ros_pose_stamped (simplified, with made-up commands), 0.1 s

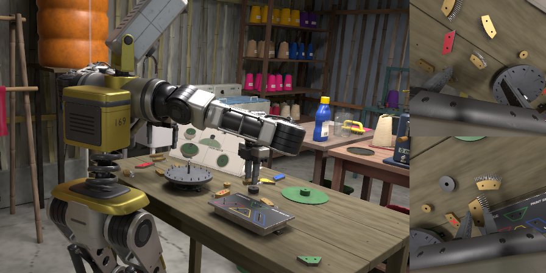R 326 -336 89, 0 0 -100, -47 -88 0, 25. L 391 86 132, 0 0 -100, 0 -100 0, 110. Base. Camera -916 -807 534, 86 46 -22, 48 -87 6
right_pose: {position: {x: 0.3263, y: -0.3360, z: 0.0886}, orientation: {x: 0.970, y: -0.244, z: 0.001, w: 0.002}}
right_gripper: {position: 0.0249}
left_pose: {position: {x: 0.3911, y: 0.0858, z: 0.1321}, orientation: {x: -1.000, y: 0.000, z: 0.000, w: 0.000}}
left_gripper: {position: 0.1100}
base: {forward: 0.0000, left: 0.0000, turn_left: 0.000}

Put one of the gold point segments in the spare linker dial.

right_pose: {position: {x: 0.3207, y: -0.2738, z: 0.0986}, orientation: {x: 0.976, y: -0.218, z: 0.001, w: 0.002}}
right_gripper: {position: 0.0149}
left_pose: {position: {x: 0.3911, y: 0.0860, z: 0.1323}, orientation: {x: -1.000, y: 0.000, z: 0.000, w: 0.000}}
base: {forward: -0.0001, left: 0.0000, turn_left: 0.000}
